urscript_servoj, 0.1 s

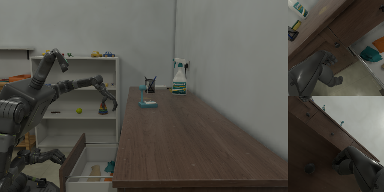R joints 20 17 -93 109 -99 -92 88, 297 20 481, 79 0 -62, 62 0 79, 0, tips 15 42 124, 21 52 125, 4 50 125, -12 51 122, -28 53 109. L joints 127 93 -85 120 82 -74 28, 504 416 702, -11 0 -99, -99 0 11, 52, tips 15 -14 124, 21 -81 125, 4 -81 125, -13 -81 122, -27 -83 109. Torso joints 16. Base. Camera 706 -1235 1108, 3 98 -18, 100 -3 1
servoj([0.3476, 0.2911, -1.6210, 1.8961, -1.7278, -1.6141, 1.5325]) # right
rq_move(255) # right
set_thumb([0.015, 0.042, 0.124]) # right
set_index([0.021, 0.052, 0.125]) # right
set_middle([0.004, 0.050, 0.125]) # right
set_ring([-0.012, 0.051, 0.122]) # right
set_little([-0.028, 0.053, 0.109]) # right
servoj([2.2242, 1.6172, -1.4816, 2.0952, 1.4335, -1.2996, 0.4973]) # left
rq_move(117) # left
set_thumb([0.015, -0.014, 0.124]) # left
set_index([0.021, -0.081, 0.125]) # left
set_middle([0.004, -0.081, 0.125]) # left
set_ring([-0.013, -0.081, 0.122]) # left
set_little([-0.027, -0.083, 0.109]) # left
set_torso([0.016])
set_base([0.000, 0.000, 0.0000])

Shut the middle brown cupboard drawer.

servoj([0.3550, 0.2906, -1.6131, 1.8952, -1.7179, -1.6070, 1.5342]) # right
set_thumb([0.015, 0.046, 0.123]) # right
set_index([0.021, 0.049, 0.124]) # right
set_middle([0.004, 0.049, 0.125]) # right
set_little([-0.028, 0.054, 0.109]) # right
set_middle([0.004, -0.080, 0.125]) # left
set_little([-0.028, -0.083, 0.110]) # left
set_base([0.000, 0.000, -0.0001])
